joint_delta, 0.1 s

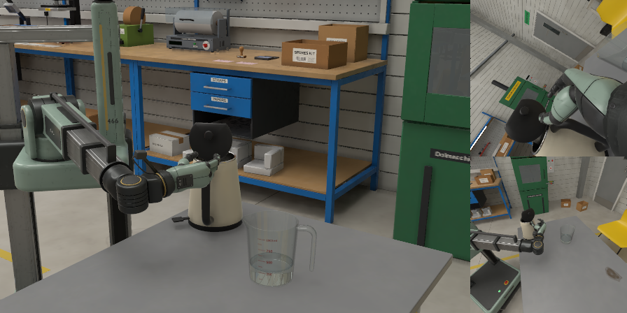R joints -22 84 114 114 95 -97 -1, 494 417 238, -90 42 13, 42 91 -1, 25, tips 15 19 125, 15 74 125, 6 43 75, -10 40 66. Torso joints 485. Camera 1891 243 662, -94 17 -29, 18 98 0

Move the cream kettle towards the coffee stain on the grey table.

R517464506506466518436500t499499500i500501500m500500500r500500500
